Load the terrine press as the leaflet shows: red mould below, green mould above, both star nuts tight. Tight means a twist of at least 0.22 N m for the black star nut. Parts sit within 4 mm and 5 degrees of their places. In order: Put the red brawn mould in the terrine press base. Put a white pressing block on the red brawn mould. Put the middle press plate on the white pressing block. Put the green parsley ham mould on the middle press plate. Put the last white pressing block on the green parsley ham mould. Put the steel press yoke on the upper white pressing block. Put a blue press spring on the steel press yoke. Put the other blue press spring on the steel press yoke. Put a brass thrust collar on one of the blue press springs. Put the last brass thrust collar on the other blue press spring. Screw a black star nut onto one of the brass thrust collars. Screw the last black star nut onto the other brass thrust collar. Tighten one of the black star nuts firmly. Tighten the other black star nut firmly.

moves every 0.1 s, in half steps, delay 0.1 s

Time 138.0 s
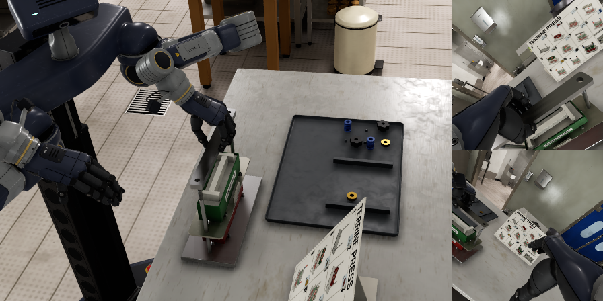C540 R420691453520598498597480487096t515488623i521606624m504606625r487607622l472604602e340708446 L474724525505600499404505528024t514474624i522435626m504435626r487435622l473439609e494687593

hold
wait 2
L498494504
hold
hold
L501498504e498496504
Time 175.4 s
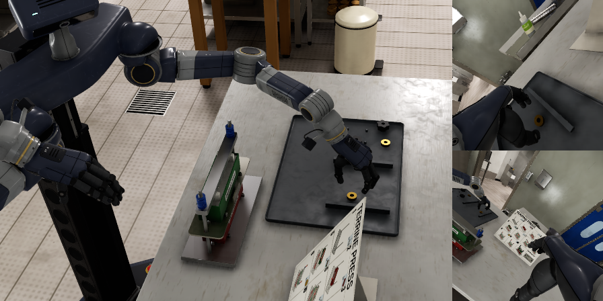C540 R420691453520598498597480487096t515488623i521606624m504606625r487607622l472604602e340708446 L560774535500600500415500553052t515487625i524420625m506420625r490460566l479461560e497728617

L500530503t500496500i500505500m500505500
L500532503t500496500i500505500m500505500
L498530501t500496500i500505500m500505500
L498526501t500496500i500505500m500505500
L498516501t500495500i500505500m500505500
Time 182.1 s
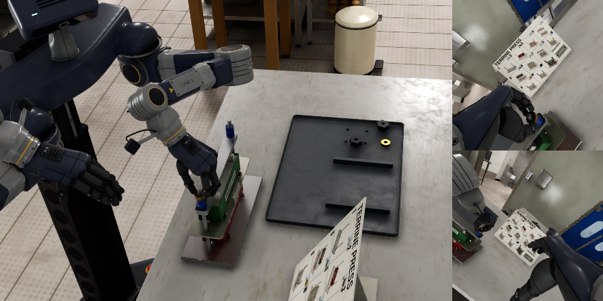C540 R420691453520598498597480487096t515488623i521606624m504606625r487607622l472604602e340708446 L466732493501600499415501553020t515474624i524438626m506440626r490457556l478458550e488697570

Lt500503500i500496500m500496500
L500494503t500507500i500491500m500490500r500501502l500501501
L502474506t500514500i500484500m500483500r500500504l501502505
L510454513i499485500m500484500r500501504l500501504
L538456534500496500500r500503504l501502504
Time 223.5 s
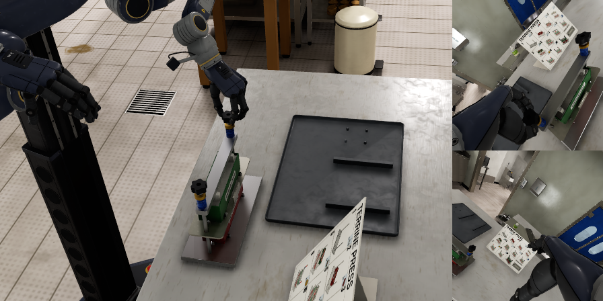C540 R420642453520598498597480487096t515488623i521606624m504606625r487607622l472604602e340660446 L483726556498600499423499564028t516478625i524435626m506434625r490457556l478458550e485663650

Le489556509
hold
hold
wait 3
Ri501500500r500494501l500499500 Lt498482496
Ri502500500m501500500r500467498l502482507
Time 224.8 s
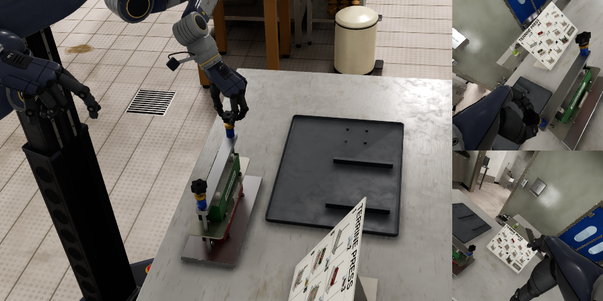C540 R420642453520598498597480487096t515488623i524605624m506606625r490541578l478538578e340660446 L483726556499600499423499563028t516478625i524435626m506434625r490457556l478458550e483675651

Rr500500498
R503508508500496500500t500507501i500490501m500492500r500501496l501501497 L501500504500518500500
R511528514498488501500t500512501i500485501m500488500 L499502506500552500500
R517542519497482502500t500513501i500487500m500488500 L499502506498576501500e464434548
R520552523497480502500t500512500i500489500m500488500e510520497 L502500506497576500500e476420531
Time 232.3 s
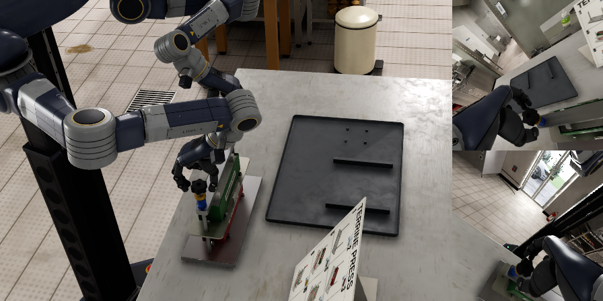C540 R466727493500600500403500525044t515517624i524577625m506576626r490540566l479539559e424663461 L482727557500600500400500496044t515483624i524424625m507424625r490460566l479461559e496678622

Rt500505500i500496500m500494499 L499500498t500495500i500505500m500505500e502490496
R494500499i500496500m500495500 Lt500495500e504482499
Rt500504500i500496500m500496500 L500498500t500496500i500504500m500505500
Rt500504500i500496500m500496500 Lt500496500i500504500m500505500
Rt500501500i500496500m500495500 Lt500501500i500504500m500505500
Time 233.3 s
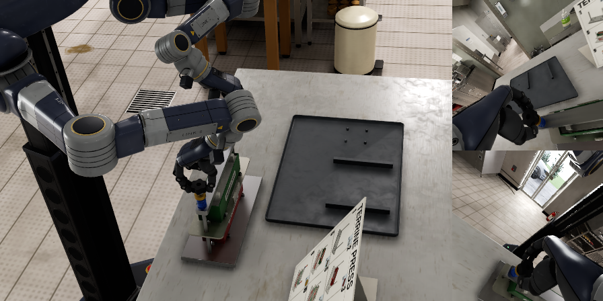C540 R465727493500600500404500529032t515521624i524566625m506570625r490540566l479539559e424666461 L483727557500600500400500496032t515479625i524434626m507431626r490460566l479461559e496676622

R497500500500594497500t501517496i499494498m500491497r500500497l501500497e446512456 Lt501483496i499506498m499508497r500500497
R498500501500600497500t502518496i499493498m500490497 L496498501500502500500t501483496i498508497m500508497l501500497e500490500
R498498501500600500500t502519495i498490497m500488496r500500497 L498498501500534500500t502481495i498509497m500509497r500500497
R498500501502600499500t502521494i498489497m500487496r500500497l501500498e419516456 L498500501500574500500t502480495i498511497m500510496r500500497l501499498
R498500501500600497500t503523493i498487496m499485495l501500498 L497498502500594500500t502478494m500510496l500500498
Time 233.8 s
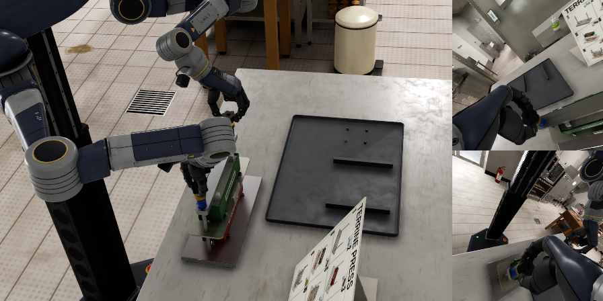C540 R465727493499600499463500593028t515525624i524566625m506570625r490540563l479539556e409669449 L483727557500600500401500515028t515477624i523434625m506433625r491460562l479461556e496674625

R500498500499600498500t503526491i498486495m499484494r500500497l500500498e412500467 L497500502500598500500t501475493i499512497m500511496r500500497l500500498e439442627
R500498497500596500500r500500497l500500498 L498500501500596500500t501473491i498514495m500513495l500500498
R499500496500590497500l500500498e428478482 L497500502501592502500t501472491i498515495m500514495r499499497l500499498
R499498496500578497500m500484494r500501498l500501498 L497500502498580501500l500499498
R499498496499564498500e461460492 L498500501498564501500t500473491e476430511
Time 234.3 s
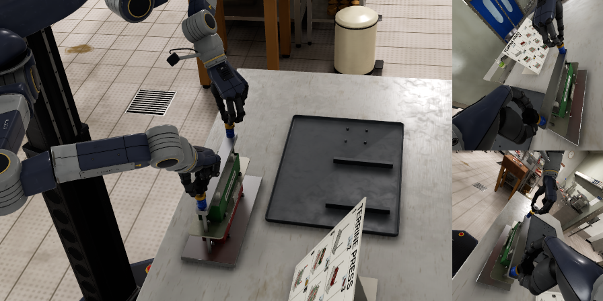C540 R465727493499600500550500587027t516526624i525566625m506569625r490540559l479539553e385668441 L482727557500600501449499586027t516475624i524433625m506433625r490459558l479460553e481656653

R499498496499556498500 L500500503498552501500e487464503
R499498496499552498500t501525492r499501499l500501499 L501500502498550501500r500499499l500499499e494494505
R498500494497552500500 L501500502500552500500
R498500494497554500500e504432509 L501500502500554500500
R498500494497554500500r500501499l500501499e508466507 L501500502500554500500m499515494r500498499
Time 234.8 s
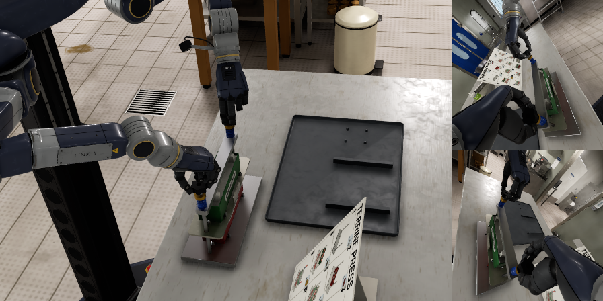C540 R465727494500600501587500550027t516526624i525567625m506569625r490541557l478541551e379655440 L482727557501600500499500600027t515475624i524433625m507432625r490458556l478458551e478648656

R496500495497556500500e504504499 L500498500500556500500
R496500495497560500500 L500498500500562500500
R496500495498564501500 L500500500500566500500
R497500492498570501500 L500500500501568502500
R497500492497582500500e566528510 L500500500503580500500e547522436
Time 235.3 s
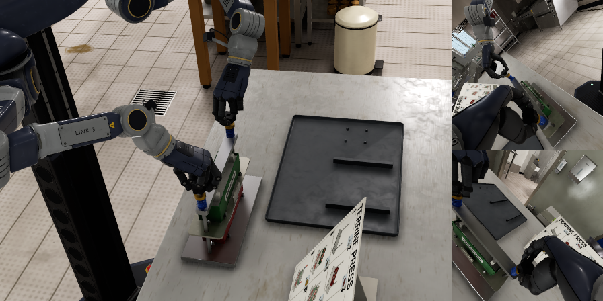C540 R465727494500600501600500495027t516526624i525566625m506569625r490542556l478542551e383654441 L482727557500600499553501585027t515475624i524433625m506432625r490457556l478458551e482664653

R495500494496594501500e591524521 L500500500502594499500
R495500494497600502500e607526534 L500500500502600499500e549506410
R495498494497602502500e606528543 L500498500502600499500
R494500495497600502500e599522550 L502498499502600499500
R494500495497594502500e586490553 L500498497502594499500e522494443
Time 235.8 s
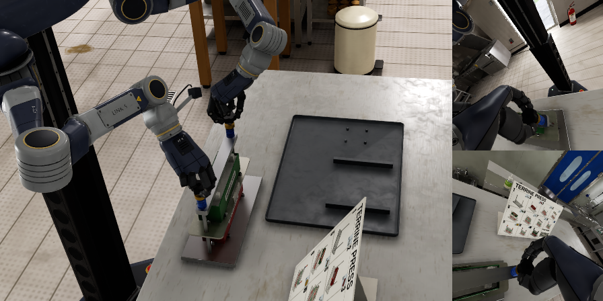C540 R466727494501600502558501419027t517525624i525566625m506568625r490542556l478542551e406663448 L482727557500600499599500512027t515475624i524433625m506432625r490457556l478458551e494667633

R492498496497558502500e551474537 L499498498502558499500
R492498496497520502500t499527491r500501500e517488512 Le507496472
L499498498503504500500
hold
hold
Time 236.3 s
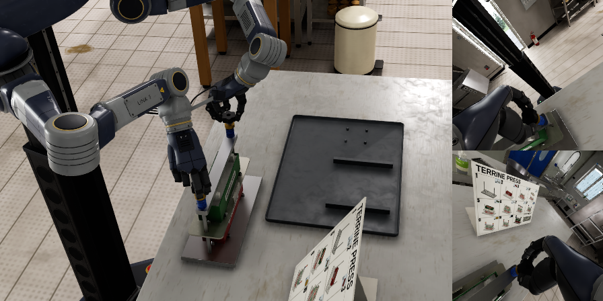C540 R466727493501600501526501403027t516525624i525566625m506568625r490543556l478542551e417661455 L483727557499600499597501476027t514475624i524433625m506432625r490457556l478458551e497666621

Rt499521494i498490497m500489496e500492500 Lt501480494i498512496m500512495
Rt500507499i499497500m500496499e501484502 L499498498500500497500t500493499i499504499m500504499
Rt500499500i500501500m500501500e501480502 L496498498t500501500i500499500m500499500
R494498495498492501500t500498500i500502500m500502500e497478500 L496498498502492499500t500502500i500498500m500498500
R495500496498458501500t499498500i500503500m500503500e473472485 L496500498500458500500t500503500i500497500m500497500
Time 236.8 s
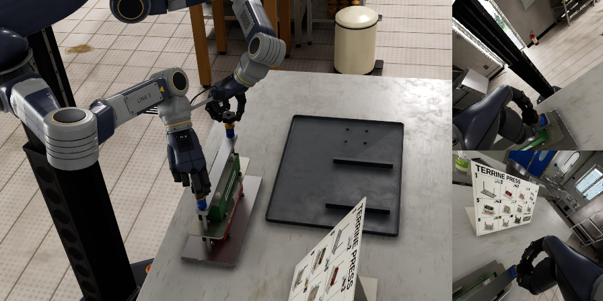C540 R466727493500600501526501404031t517522624i525567625m507569625r490543556l478542551e418658456 L483727557500600499597500477031t514476624i524432625m506430626r490457556l478458551e497666621

R495500496498420501500t499497500i500504500m500504500 L496500498500422500500t500504500i500497500m500497500e481512567
R494498499497402500500t498495500i500507500m500506500r500498503l500498504e414486450 L496498501500404500500t500506500i499493500m500494500r500502504l500502504e469506584
R496496501499398498500i499506500r500497504l500499503 L496496501500400500500i499494500m500496500l500501503
R496498501500398500500r500498506l501498505e394482460 L496498501500402500500t501502500i500497500r500502506l501502506e457496586
R496498498499400498500t499500500l501499503e399470474 L496498501498404501500l501501504
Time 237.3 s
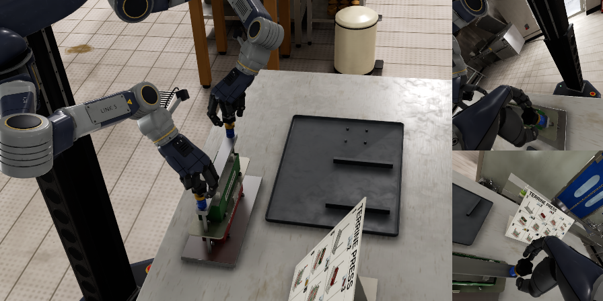C540 R465727493499600500591501458044t515516625i524575625m507576625r490540561l478540554e395651444 L482727557500600500580499560044t514483624i524423625m506424626r490459560l478460555e489667644

R497498500499414498500e421478482 L498500501498418501500r500500504l501501504
R499498498500428500500i500501500r500500502l500500502e447496490 L498498501499432498500r500500502
R499500498500434500500r500500502e461506492 L497500500499438498500r500500502
R499500498500440497500r500500502l500500502e468522492 L497500500498440501500r500500502l500500501
R499498498500444497500r500500502e480536493 L498498501500444500500
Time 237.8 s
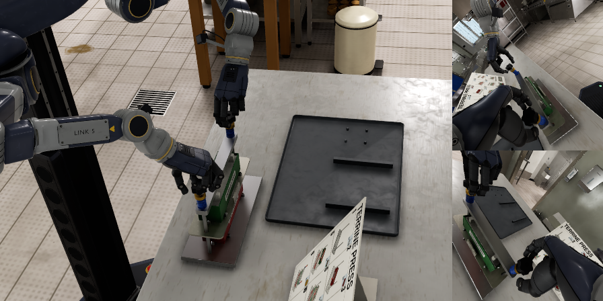C540 R465727493499600499598501521044t515517625i524576625m507576625r490540564l478539558e382649442 L482727557500600500529500596044t515483624i524424625m506424626r490459565l479461559e481661655

R499498498500444500500l501500501 L498498501500446500500
R497500500500444500500l501500501e492570493 L496500501500446500500r500501501e494452495
R498498504502444499500e496600495 L496500501500446500500e497488500
R497498502500444500500e510592500 L496498501500446500500e502518503
R498500501499444498500 L498498501500446500500
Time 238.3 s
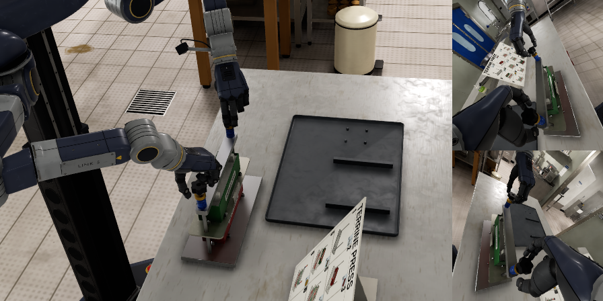C540 R465727493500600500574500567044t515517625i524576625m507576625r490540566l479539559e378665440 L482727557500600500478500598044t515483624i524424625m506424626r490460566l479461560e477649656

R498500501500438500500 L498500501500438500500
R498500501498426501500e557520512 L500500500500424500500
R498500501498414501500 L502498499499414498500
R500500500500406500500e583502522 L502498499500406497500
R498500501500402500500 L499500498502402499500e570562371
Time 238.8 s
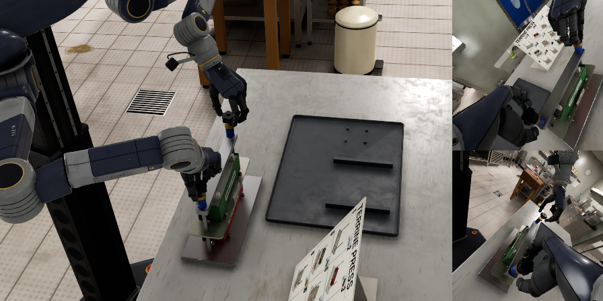C540 R465727493500600500513500599044t515517625i524576625m507576625r490540566l479539559e390675443 L482727557499600499421500561044t515483624i524424625m506424626r490460566l479461560e484665651

R497500500500402500500e594476537 L497500500502400499500e562542357
R497500500497400500500 L496500501502412499500e546506372
R497498500497400500500 L494498502502450499500e524486426
R497498502498400501500e577470552
R496498505498400501500e570446552
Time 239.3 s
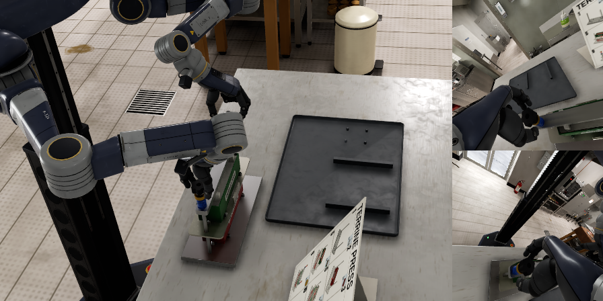C540 R466727492500600500427500568044t515517625i524576625m507576625r490540566l479539559e414671453 L482727556500600499400500496044t515483624i524424625m506424626r490460566l479461560e497673622

R498498504499414498500e551446544
R500498500499452498500
hold
hold
R496500498500500500500
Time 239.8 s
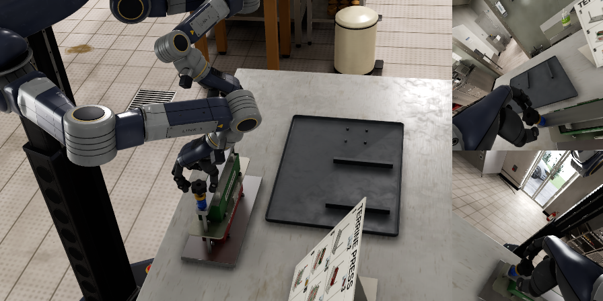C540 R466727493500600500403500525044t515517625i524576625m507576625r490540566l479539559e424662461 L482727557500600499400500496044t515483624i524424625m506424626r490460566l479461560e497673621

R496498501
hold
R495496504 L498498504
R495498504
R497498502
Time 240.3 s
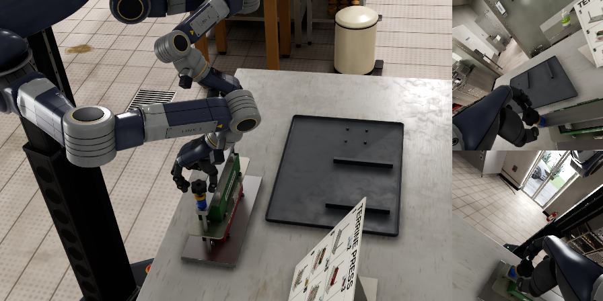C540 R465727493500600500403500525044t515517625i524576625m507576625r490540566l479539559e424662461 L482727557500600499400500496044t515483624i524424625m506424626r490460566l479461560e497672621

hold
hold
hold
Le500492497
Le504472495
Le504460492
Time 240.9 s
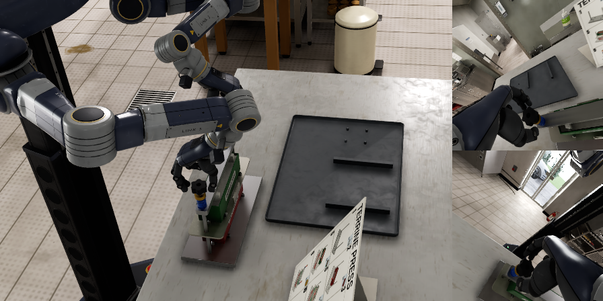C540 R465727493500600500403500525044t515517625i524576625m507576625r490540566l479539559e424662461 L482727557500600499400500496044t515483624i524424625m506424626r490460566l479461560e497672621

Le503458490
Re500510500
Re502524499
Rt500502500i500499500m500498500e500532500 Lt500498500i500502500m501502500
Rt500506500i500495500m500495500 Lt500495500i500505500m501505500e499488496
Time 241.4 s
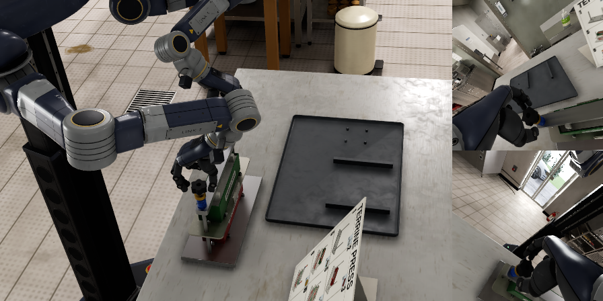C540 R465727493500600500403500525044t515517625i524576625m507576625r490540566l479539559e424664461 L482727557500600499400500496044t515483624i524424625m506424626r490460566l479461560e498665620

R496500501 L500498500m500505500
Rt500505500i500496500m500495500 Lt500496500i500505500m500506500e499482496
Rt500500499i500496500m500495500 L498500501t500496500i500505500m500506500
Rt500499500i500496500m500495500 Lt500501500i500505500m500506500
Ri500496500m500495500 Li500505500m500501500
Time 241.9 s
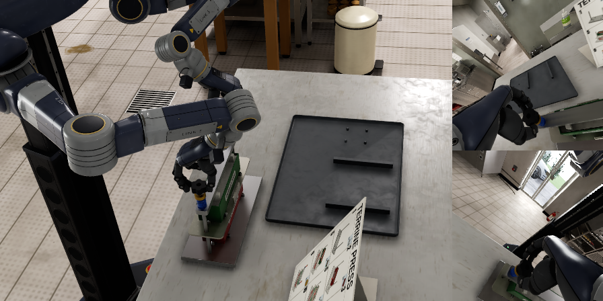C540 R465727493500600500403500525034t515521625i524570625m507569625r490540566l479539559e424666461 L483727557500600499400500496032t515478624i524431625m507431626r490460566l479461560e498661619

Ri500496500m499500500 Lt500492498i499503499m500504498r500500499
R498498501500502500500i500496501 Lt501479495i498507498m499509496r500500497l500499498
R498498501500530500500i500496500e487502490 Lt503470491i498512496m499514494l501500497
R496500501500570500500t501509499i499497499m500495499 Lt503470491i498514496m499514494r500500497l501499497
R497500500500594500500t501517496i498494497m500492497r500500497l500500498e444516457 Lm500515494r500500497l501499497
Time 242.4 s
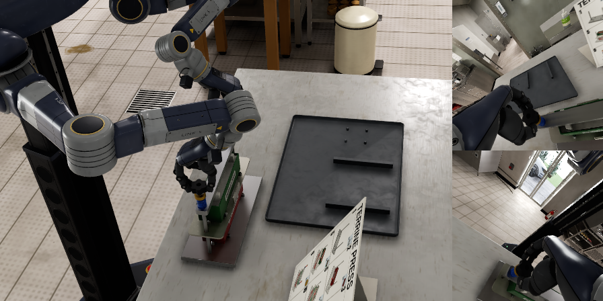C540 R465727493500600500406500534032t515520625i525565626m506568626r490540566l479539559e423666460 L483727557500600499400500496028t515476624i524433625m506433625r490460564l479461558e498661619

R498500501502600499500t502519496i498493498m500491497 Lr500500497
R498500501502600499500t502521495i498491497m500490496r500500497l501500497e426514453 L498498501500530500500r500500497l500500498
R498498501500598500500t502522494i498489497m500488496r500500497 L498498501500570500500r500500497l500500498e473480593
R498498501499598498500t502525493i498487496m500486495r500500497l501500498e411506460 L498500501500594500500
R498498501499600498500t503527491i498486495m500484494r500500497l500500498e408500465 L497500502500600500500t503471490r500499498l500499498
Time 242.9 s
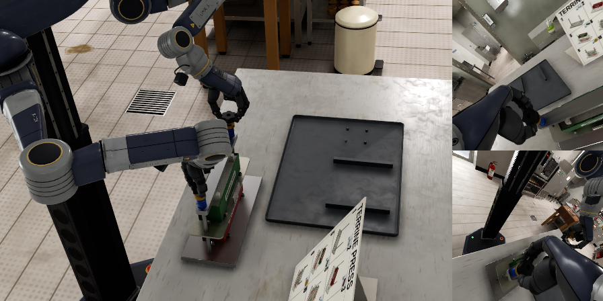C540 R465727493500600500470500596028t515524624i524565625m506568625r490540562l479539556e404670447 L483727557500600500402500521028t515476624i524433625m507433625r490460560l479460554e495659629

R499498498502590499500t503528491r500500497l500500498 L497498502499590498500
R498498497502578499500l500500498e434484483 L496500501500576500500e446466571
R498498497499570498500r500501497l500501498 L496500501500570500500i498516495r499499499l500499499e457486553
R498498497497562500500 L497500502498564501500e467492536
R498498497499556498500 L497500502498556501500e480496520
